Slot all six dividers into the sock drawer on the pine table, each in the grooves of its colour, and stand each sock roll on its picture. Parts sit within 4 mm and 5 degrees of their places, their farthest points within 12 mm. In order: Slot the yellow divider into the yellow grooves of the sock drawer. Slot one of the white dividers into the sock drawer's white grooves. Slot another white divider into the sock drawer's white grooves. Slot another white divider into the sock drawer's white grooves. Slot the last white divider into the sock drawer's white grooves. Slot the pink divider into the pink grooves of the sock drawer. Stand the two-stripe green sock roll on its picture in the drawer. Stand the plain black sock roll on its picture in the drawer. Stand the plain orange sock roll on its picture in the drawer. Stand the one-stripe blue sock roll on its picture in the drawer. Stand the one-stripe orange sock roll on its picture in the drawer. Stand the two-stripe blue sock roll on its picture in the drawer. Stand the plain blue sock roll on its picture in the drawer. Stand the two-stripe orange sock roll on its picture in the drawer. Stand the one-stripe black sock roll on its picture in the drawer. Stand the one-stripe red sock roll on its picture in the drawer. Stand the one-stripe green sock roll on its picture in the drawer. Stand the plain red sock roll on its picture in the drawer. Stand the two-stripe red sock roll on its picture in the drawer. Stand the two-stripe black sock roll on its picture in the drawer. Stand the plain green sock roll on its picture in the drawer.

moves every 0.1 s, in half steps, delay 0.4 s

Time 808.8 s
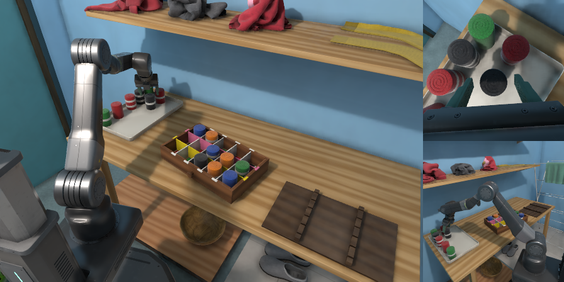C536 R418670582495591541599500511074e401579476

hold
hold
hold
hold
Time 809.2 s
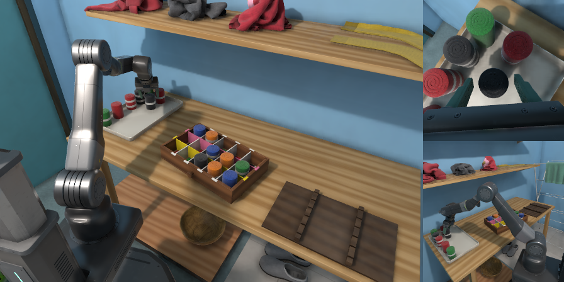C536 R418672582495591542599500511074e401579476

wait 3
R500486498
R503468495
R519448480
R538436459
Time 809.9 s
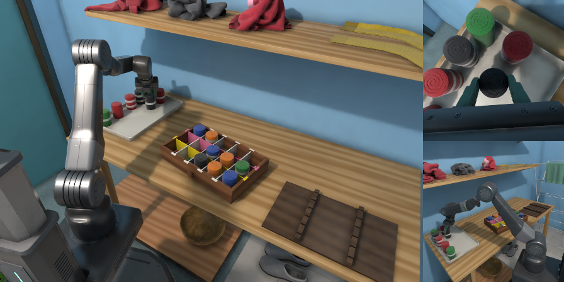C536 R418671582495591542599500511051e401579476

R557436441
R567448431
R572458426
R575466423
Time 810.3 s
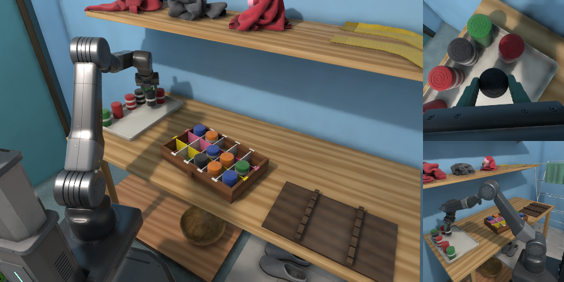C536 R421663579495591542599500511051e402576473

R577472423
R577478423
R577484421
R578488419
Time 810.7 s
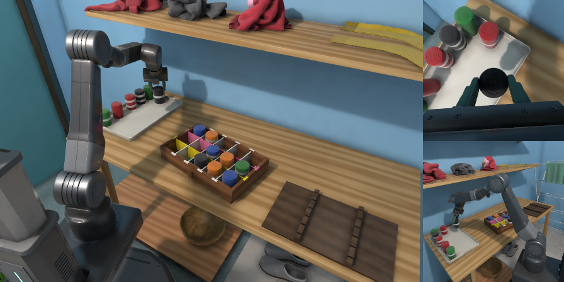C536 R438651562495591542599500511051e409566457

R578490419
R578492419
R578498419
R579500422
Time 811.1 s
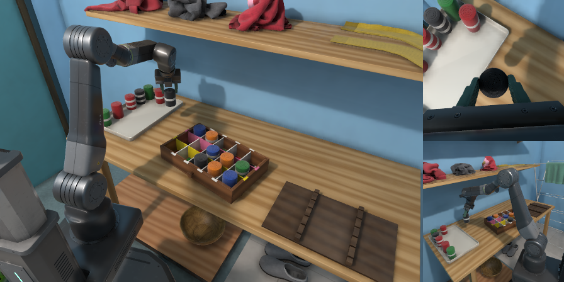C536 R455647545495591542599501511051e414561446

R579500422
R578500419
R578502419
R580502420
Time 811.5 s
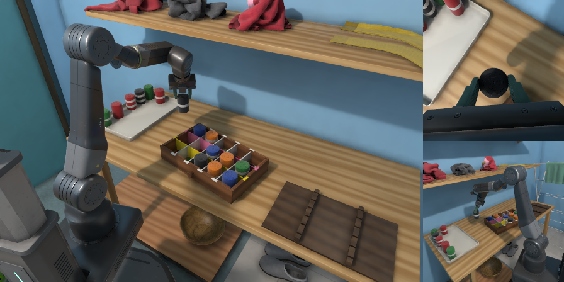C536 R472646527495591542599501511051e419558438

R579502422
R577502421
R577502421
R578500419
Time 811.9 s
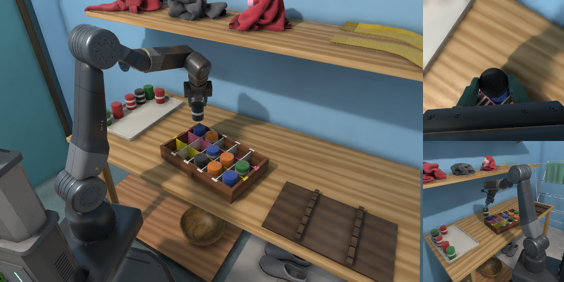C536 R487646512495591542599501511051e423558433

R578500419
R577502421
R577502421
R577502421
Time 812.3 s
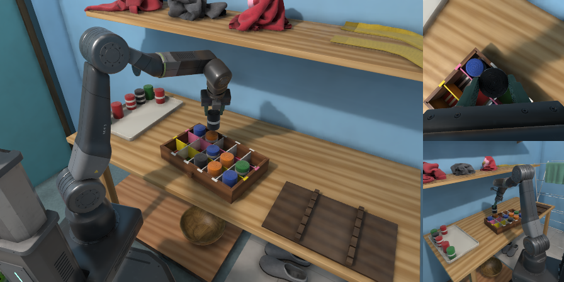C536 R507646493495591542599501512051e432559429

R577504421
R575506423
R567508433
R553510447
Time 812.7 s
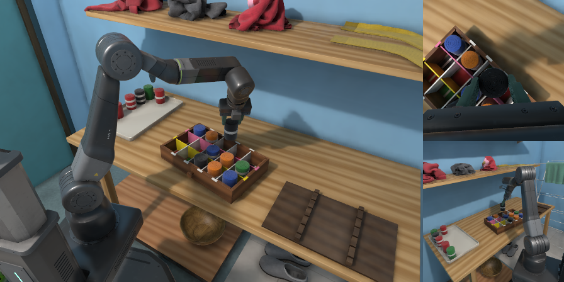C536 R522646477495591542599501511051e440562426

R535512465
R519512480
R506508491
hold
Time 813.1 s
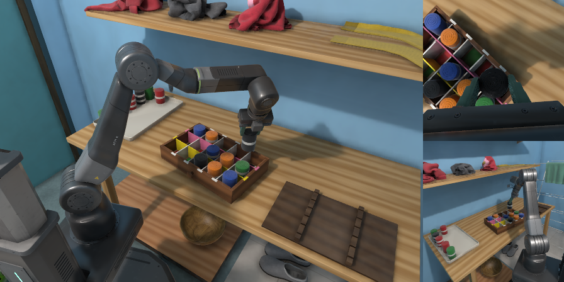C536 R539647461495591542599501511051e453568422

hold
hold
hold
hold
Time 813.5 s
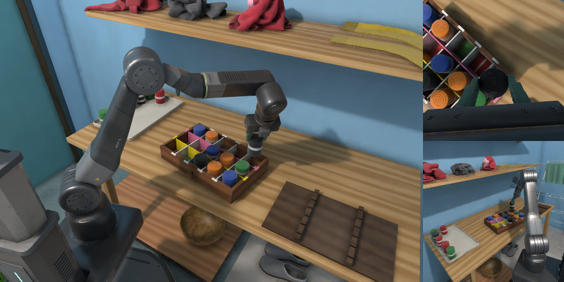C536 R541649458495591542599500511051e456569421

R496502501
hold
R498500502
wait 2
R498518500
R498538500
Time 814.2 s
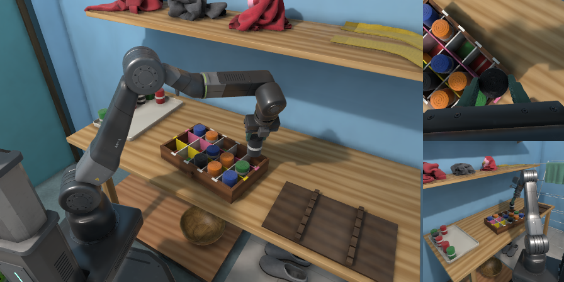C536 R541649458495591542599500511051e455569421

R498562500
R498576500
R498574500
R498562500
R498542500500500498500
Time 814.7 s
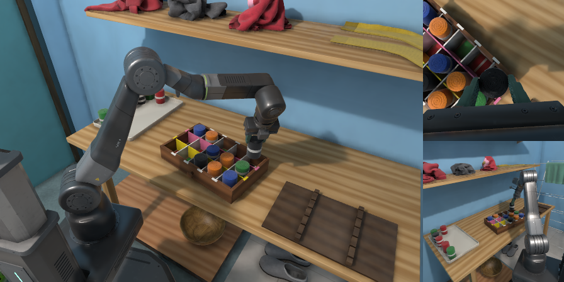C536 R541653458495591542599501511051e456570421

R498526500500500498524
R498510498
hold
hold
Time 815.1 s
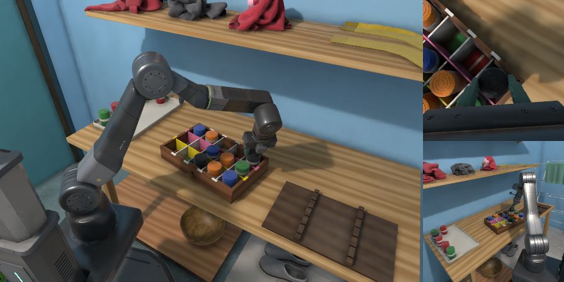C536 R541669458495591542599500511051e462574423

hold
hold
hold
hold
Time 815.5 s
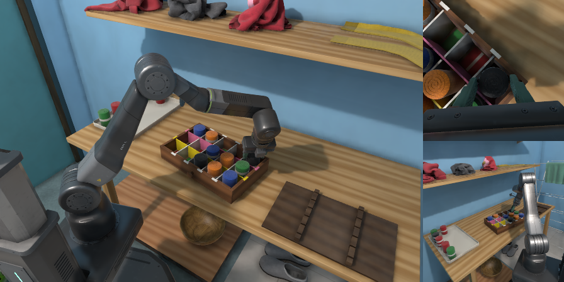C536 R541671458495591542599500511075e462574423

R498486502
R495470505
R481456520
R466452541
R448460564
R438476576
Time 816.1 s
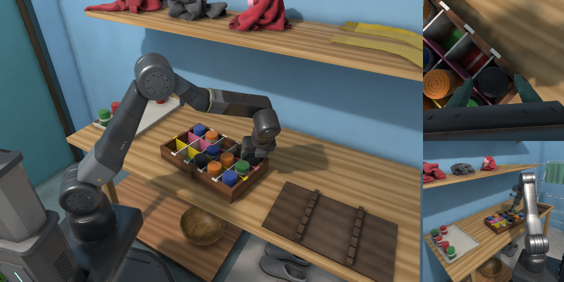C536 R541670458495591542599500511075e462574423

R432488583
R429494584
R429500584
R432500583
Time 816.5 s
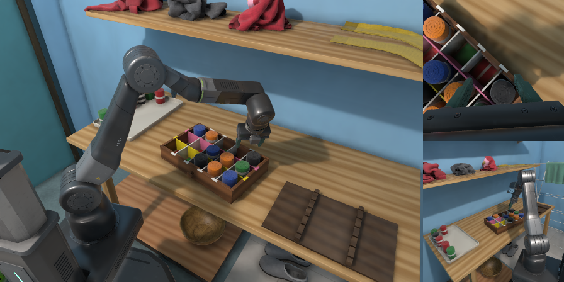C536 R534661466496591542599500511075e454569425

R432500583
R432500583
R432502583
R430502582
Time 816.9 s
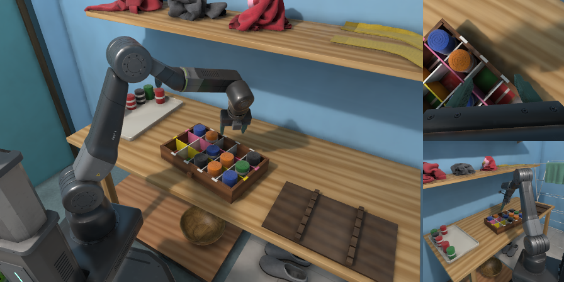C536 R518659487496591542599500511075e442564432

R429500584
R432500583
R432502583
R432502583
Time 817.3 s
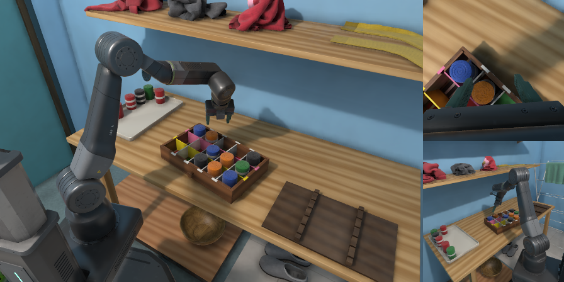C536 R505659503496591542599500511075e436563436

R432500583
R432500583
R432502583
R432502583
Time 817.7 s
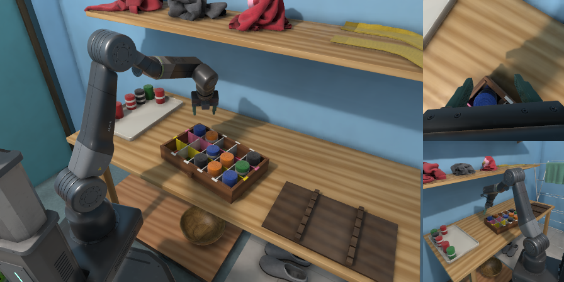C536 R488659524496591542599500511075e428564445

R432502583
R432500583
R432500583
R432500583
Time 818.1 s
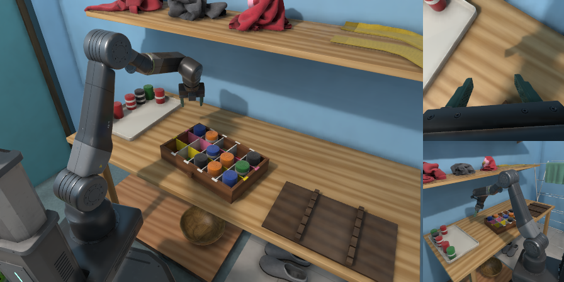C536 R473659542496591541599500511075e423566453

R432502583
R432502583
R432500583
R434502581
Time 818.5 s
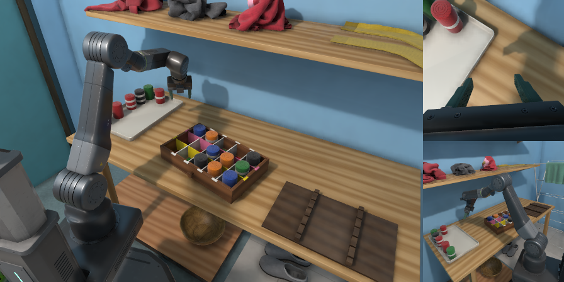C536 R459659561496591541599500511075e418571463

R434504581
R435506579
R443510569
R455514553
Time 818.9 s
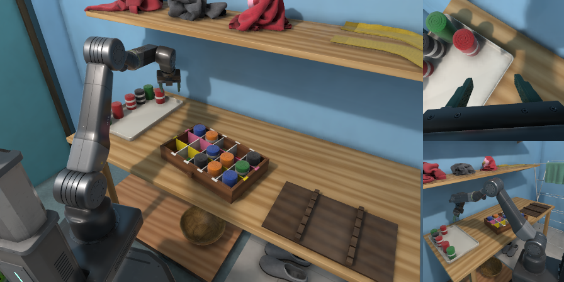C536 R444659579496591541599500511075e412579474

R472516533
R484514517
R495508505
hold
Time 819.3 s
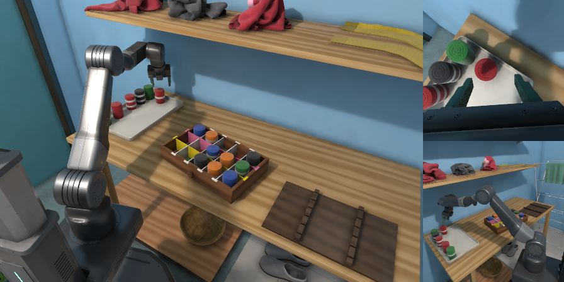C536 R432660594496591541599500511075e408587483

hold
hold
hold
hold
